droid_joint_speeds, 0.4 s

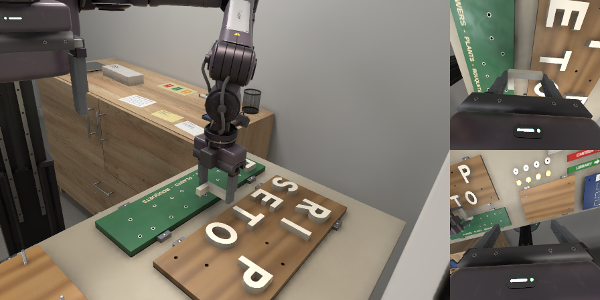R joints 157 3 -141 109 -27 51 -165, 434 -33 322, 0 0 -100, 0 -100 0, 110. L joints 95 66 -118 113 -67 -7 55, 400 306 61, 1 0 -100, 98 18 0, 69. Torso joints 888. Base. Camera 851 -98 479, -65 60 -46, 65 76 9

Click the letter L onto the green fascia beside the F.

[0.00, 0.00, 0.00, 0.00, 0.00, 0.00, 0.00, 0.00, 0.03, 0.87, -0.03, 0.19, -0.07, -0.13, -0.68, 0.50, 0.000, 0.000, 0.000, 0.000]
